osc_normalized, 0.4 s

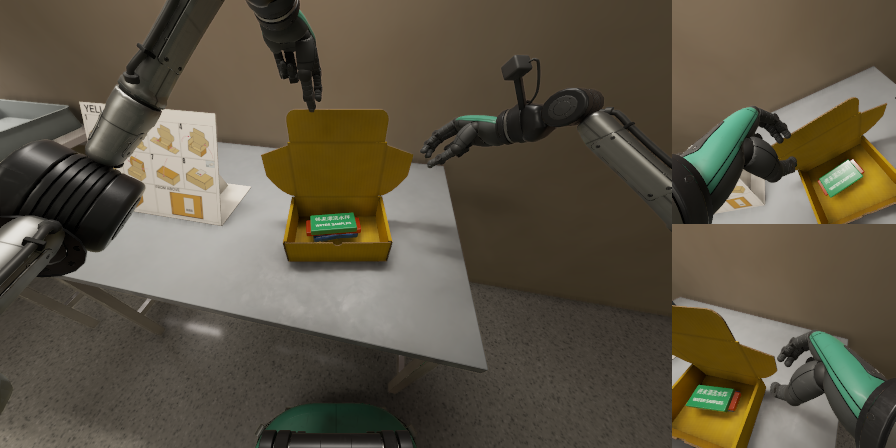R 608 -213 1004, 3 64 -77, 100 -6 -1, 34, tips 15 22 125, 23 71 125, 6 71 125, -10 40 67, -22 39 59. L 608 45 1122, 1 -12 -99, -100 2 -1, 30, tips 15 -25 124, 24 -70 125, 6 -70 125, -10 -40 65, -21 -39 60. Base. Head 0 38. Camera 152 0 1268, 68 0 -73, 0 -100 0

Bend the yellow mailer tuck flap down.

[0.150, 0.031, 0.041, 0.037, 0.014, 0.076, 0.30, 0.000, 0.000, 0.000, 0.000, 0.000, 0.000, 0.000, 0.000, 0.000, 0.000, 0.000, 0.000, 0.000, 0.000, 0.000, 0.144, -0.044, 0.008, 0.061, 0.021, 0.018, 0.29, 0.000, 0.000, 0.000, 0.000, 0.000, 0.000, 0.000, 0.000, 0.000, 0.000, 0.000, 0.000, 0.000, 0.000, 0.000, 0.000, 0.000, 0.000, 0.000, 0.000]
